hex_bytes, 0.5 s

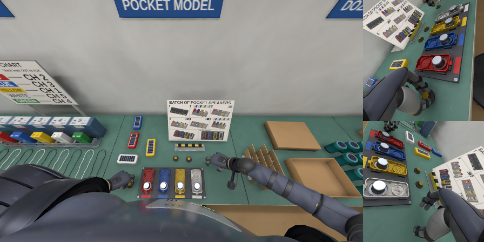R 186 728 193, 0 100 0, -81 0 59, 43, tips 15 18 125, 24 76 125, 6 76 125, -10 40 66, -22 39 59. L -298 770 110, 0 100 0, -72 0 -70, 11, tips 14 -31 125, 25 -56 126, 6 -58 126, -10 -40 62, -21 -40 56. Base. Camera 801, 0 81 58, 100 0 0

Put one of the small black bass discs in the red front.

37D5A28D17FE80C9CD8CE8008008008008008008008008008008008008008008009034A25E8800800800FFF80F7E47F280080080080080C7F58027FC7DA7F57F87E1800800800
